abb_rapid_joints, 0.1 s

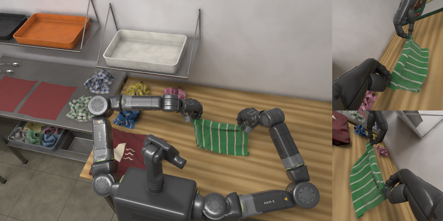R joints 108 71 -66 104 106 -74 -11, 509 -288 180, 6 7 -100, 68 73 9, 0, tips 17 45 121, 21 59 125, 4 57 125, -12 53 122, -28 55 109. L joints 134 21 -95 103 89 -59 48, 504 -63 195, 7 -6 -100, -75 65 -9, 0, tips 15 -49 121, 21 -55 126, 5 -51 124, -12 -50 122, -28 -51 110. Torso joints 134. Base. Camera -302 -254 1293, 58 24 -78, 27 -96 -10
T_ROB_R: MoveAbsJ [107.7,70.8,-66.4,104.1,106.4,-74.4,-11.0], vmax, fine, tool0;
T_ROB_R: g_MoveTo 0.0;
T_ROB_R: Set_thumb [17.1,44.7,121.3];
T_ROB_R: Set_index [21.2,58.9,125.2];
T_ROB_R: Set_middle [4.3,57.3,125.3];
T_ROB_R: Set_ring [-12.4,52.7,121.8];
T_ROB_R: Set_little [-27.6,55.2,109.4];
T_ROB_L: MoveAbsJ [134.0,21.5,-95.0,102.8,88.5,-58.7,47.7], vmax, fine, tool0;
T_ROB_L: g_MoveTo 0.0;
T_ROB_L: Set_thumb [14.9,-48.6,121.0];
T_ROB_L: Set_index [21.2,-55.1,125.5];
T_ROB_L: Set_middle [4.6,-51.4,123.7];
T_ROB_L: Set_ring [-12.2,-49.5,121.6];
T_ROB_L: Set_little [-28.0,-51.0,109.5];
Set_torso [133.6];
Set_base [0.0,0.0,0.0];

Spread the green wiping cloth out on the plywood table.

T_ROB_R: MoveAbsJ [104.9,68.2,-69.3,101.1,102.5,-67.9,-11.0], vmax, fine, tool0;
T_ROB_R: Set_thumb [17.2,55.6,116.2];
T_ROB_R: Set_index [20.4,47.6,121.0];
T_ROB_R: Set_middle [4.0,51.4,122.3];
T_ROB_R: Set_ring [-12.4,53.5,121.8];
T_ROB_R: Set_little [-27.5,55.2,109.4];
T_ROB_L: MoveAbsJ [130.4,21.4,-98.8,99.8,83.3,-54.2,48.5], vmax, fine, tool0;
T_ROB_L: g_MoveTo 0.1;
T_ROB_L: Set_thumb [17.1,-59.7,115.9];
T_ROB_L: Set_index [20.2,-43.7,121.1];
T_ROB_L: Set_middle [4.7,-48.6,122.6];
